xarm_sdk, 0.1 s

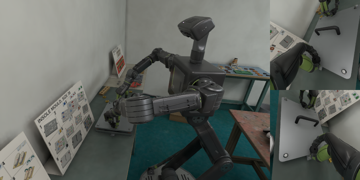R 378 -299 63, -1 -1 -100, 76 65 -1, 27, tips 15 26 124, 24 67 125, 7 68 125, -10 41 58, -21 40 52. L 438 -29 63, 1 0 -100, -56 83 0, 28, tips 16 -24 124, 23 -66 125, 6 -67 125, -10 -41 58, -21 -40 52. Base. Camera 418 799 699, -10 -89 -44, -99 9 5
right.set_servo_cartesian([378.0, -299.0, 63.0, -179.4, 0.1, 130.5])
right.set_gripper_position(238)
right.move_thumb(15.3, 25.5, 124.1)
right.move_index(23.9, 66.5, 125.4)
right.move_middle(6.6, 68.2, 125.4)
right.move_ring(-9.8, 40.7, 57.7)
right.move_little(-21.3, 39.9, 52.3)
left.set_servo_cartesian([437.6, -29.4, 62.5, -179.9, 0.4, -145.8])
left.set_gripper_position(246)
left.move_thumb(15.7, -23.8, 124.3)
left.move_index(23.5, -66.3, 125.0)
left.move_middle(6.5, -67.0, 125.3)
left.move_ring(-9.8, -40.5, 57.6)
left.move_little(-21.2, -40.1, 52.1)
base.move(0.0, 0.0, 0.0)

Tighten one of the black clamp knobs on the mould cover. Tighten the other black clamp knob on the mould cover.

right.set_servo_cartesian([378.4, -300.8, 63.8, -179.5, 0.5, 119.6])
right.set_gripper_position(105)
right.move_thumb(16.1, 33.2, 121.8)
right.move_index(22.7, 59.7, 124.2)
right.move_middle(6.0, 62.0, 123.3)
right.move_ring(-9.9, 40.9, 57.3)
right.move_little(-21.3, 40.9, 51.4)
left.set_servo_cartesian([438.3, -29.7, 62.5, -179.9, -0.2, -155.6])
left.set_gripper_position(118)
left.move_thumb(15.5, -34.2, 122.1)
left.move_index(23.2, -63.0, 124.3)
left.move_middle(6.5, -63.0, 124.1)
left.move_ring(-9.8, -41.0, 57.1)
left.move_little(-21.0, -40.5, 51.7)
base.move(-0.2, 0.0, 0.0)
